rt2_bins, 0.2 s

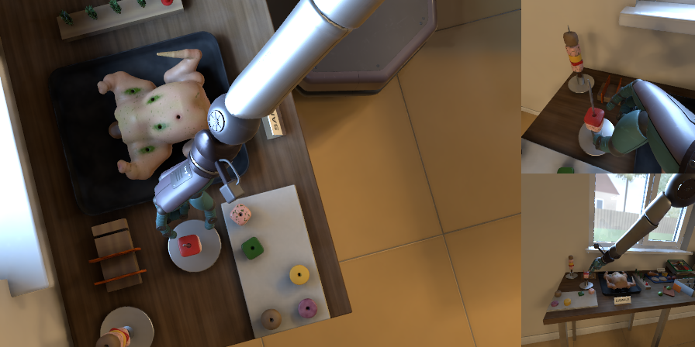R 722 209 128, 30 48 -82, 85 -53 0, 30, tips 15 16 124, 15 78 125, 7 44 74, -10 40 66, -21 39 60. Camera 667 311 1333, -7 -7 -99, -69 72 0

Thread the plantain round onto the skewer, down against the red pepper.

0 110 155 129 129 126 137 175 128 128 128 128 128 128 128 128 128 128 128 128 128 128 128
